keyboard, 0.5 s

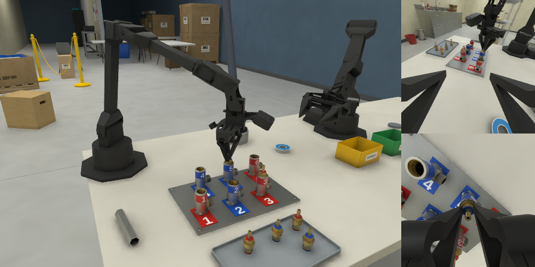R 83 354 702, 1 100 0, 37 0 93, 16. L 349 281 826, -70 37 -60, -67 -6 74, 66. Camera 440, 0 37 93, 100 0 0

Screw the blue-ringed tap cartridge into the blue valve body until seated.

R> a1 s1 i1 e63 x5
